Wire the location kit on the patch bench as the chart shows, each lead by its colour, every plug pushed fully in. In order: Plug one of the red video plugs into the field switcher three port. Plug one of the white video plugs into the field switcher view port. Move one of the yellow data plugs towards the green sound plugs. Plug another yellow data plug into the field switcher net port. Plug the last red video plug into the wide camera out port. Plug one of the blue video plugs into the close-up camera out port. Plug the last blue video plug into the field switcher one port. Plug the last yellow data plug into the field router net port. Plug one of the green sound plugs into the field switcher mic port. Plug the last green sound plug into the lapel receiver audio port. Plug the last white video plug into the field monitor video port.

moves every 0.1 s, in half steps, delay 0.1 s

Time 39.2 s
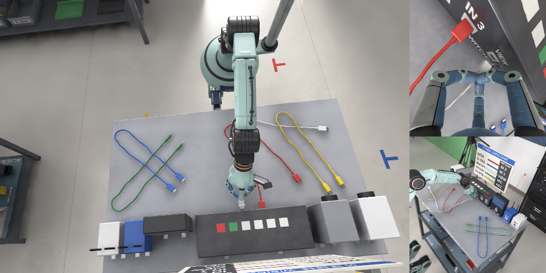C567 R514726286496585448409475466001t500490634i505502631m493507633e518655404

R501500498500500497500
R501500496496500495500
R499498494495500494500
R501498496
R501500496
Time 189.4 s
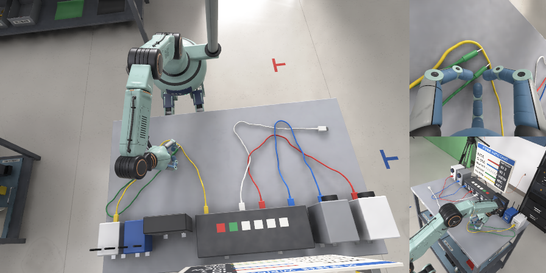C567 R450733330532584545595473484020t500482633i516509632m484509633e438668388

R500506500
R500504500
R500504500
R500506500
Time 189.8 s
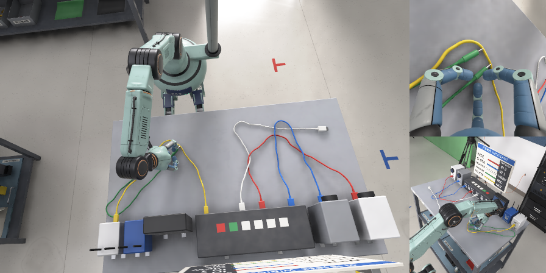C567 R450734331532584545595473484020t500482633i516509632m484509633e438668388

R500506500
R500506500
R500506500t500504500i497498500m503498500
R500500500t500505500i496498500m504497500
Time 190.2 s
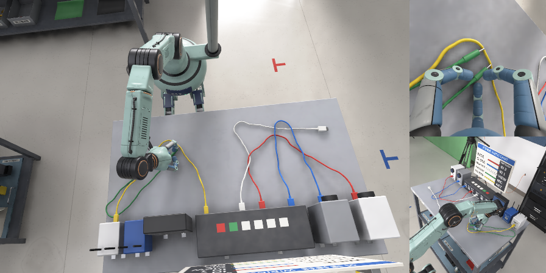C567 R450735331532584544595473484020t500482633i516509632m485509633e438668388

Ri496498500
Rt500501499i498499499m502498499
Rt500502498i497498498m503498498
Rt500502499
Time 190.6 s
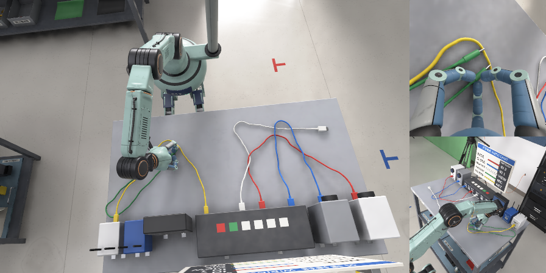C567 R450735331532584545595473484011t500487632i512507632m488506632e438668388

hold
Rt500502499i498499499m503499498
R500502500i499500500m501499499
R500504500i499499500m502499499
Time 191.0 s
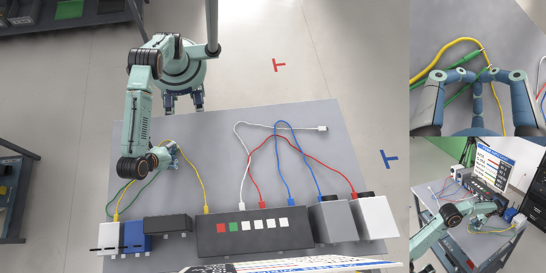C567 R450735331532584545595473484007t500488632i510506630m490506631e438668388

Rt500502499i498499499m503498498
R500502500t500503498i497498498m504497497
Rt500504498i496497498m505496497
hold
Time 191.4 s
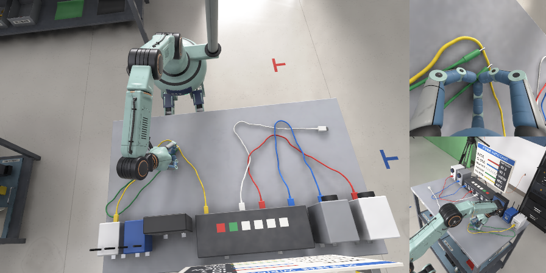C567 R450735331532584544595473484006t500488632i509505630m490506631e438668388

Rt500505497i497498499m506495496
Rt500506496i497499499m507494494
R500502500500500500500m508494493
Ri497499499
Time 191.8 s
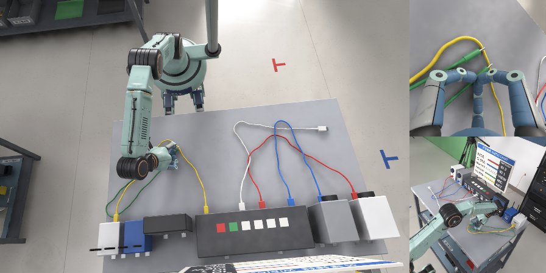C567 R450735330532584544595473484004t500489632i507504629m491506632e437668388

Rt500506495m508493493
Ri498499500
Rt500507496i496497498m509494494
Rt500506497i497498499m508495495
